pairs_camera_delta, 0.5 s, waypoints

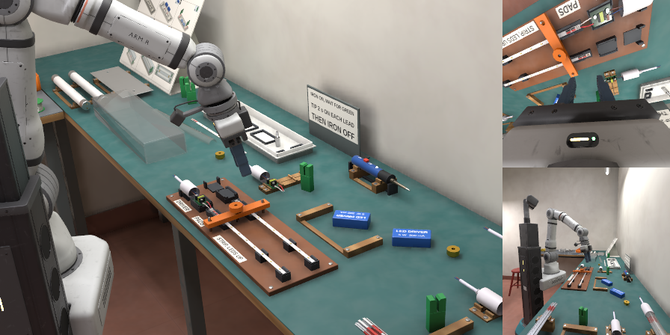R -18 -5 1523, 30 84 46, -24 -40 89, 40. Base. Camera 761, -8 -90 -43

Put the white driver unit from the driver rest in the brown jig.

position x=+11 y=-19 z=+40 rotation rx=-12.4 ry=-24.3 rz=-21.5 | base forward=+0 left=+0 turn_left=+0.0
